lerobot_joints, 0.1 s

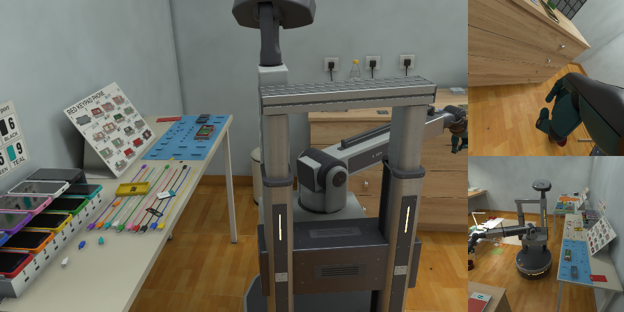R joints 64 95 169 4 -58 -7, 402 -669 665, -1 -1 -100, 53 -85 0, 0, tips 17 34 104, 19 62 105, 6 36 87, -9 31 78, -19 32 71. Torso joints 306. Base. Camera -1154 263 1405, 91 2 -40, -1 -100 -7
{"j1.pos": 64.0, "j2.pos": 95.2, "j3.pos": 168.9, "j4.pos": 3.5, "j5.pos": -58.3, "j6.pos": -7.0, "grip.pos": 0, "thumb_x.pos": 17.4, "thumb_y.pos": 33.6, "thumb_z.pos": 104.3, "index_x.pos": 18.7, "index_y.pos": 61.6, "index_z.pos": 104.6, "middle_x.pos": 6.3, "middle_y.pos": 36.1, "middle_z.pos": 86.8, "ring_x.pos": -8.7, "ring_y.pos": 31.1, "ring_z.pos": 78.3, "little_x.pos": -18.6, "little_y.pos": 32.2, "little_z.pos": 70.6, "t1.pos": 306.1, "forward.pos": 0.0, "left.pos": 0.0, "turn_left.pos": 0.0}

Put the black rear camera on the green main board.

{"j1.pos": 64.0, "j2.pos": 95.4, "j3.pos": 168.8, "j4.pos": 3.5, "j5.pos": -58.4, "j6.pos": -7.0, "grip.pos": 0, "thumb_x.pos": 17.4, "thumb_y.pos": 33.6, "thumb_z.pos": 104.3, "index_x.pos": 18.5, "index_y.pos": 61.2, "index_z.pos": 104.1, "middle_x.pos": 6.3, "middle_y.pos": 35.9, "middle_z.pos": 87.0, "ring_x.pos": -8.0, "ring_y.pos": 31.4, "ring_z.pos": 78.1, "little_x.pos": -17.5, "little_y.pos": 32.9, "little_z.pos": 70.8, "t1.pos": 286.5, "forward.pos": 0.0, "left.pos": 0.0, "turn_left.pos": 0.0}
